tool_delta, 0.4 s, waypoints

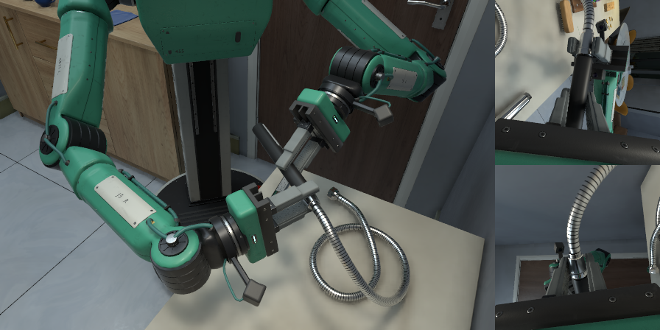R 97 417 404, 88 -16 44, 17 99 0, 23. L 72 419 473, -57 51 -65, -56 -82 -15, 23. Camera 605, 1 66 75, 100 -1 0

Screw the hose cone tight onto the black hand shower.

R499499505414496504496 L499501501501500500477
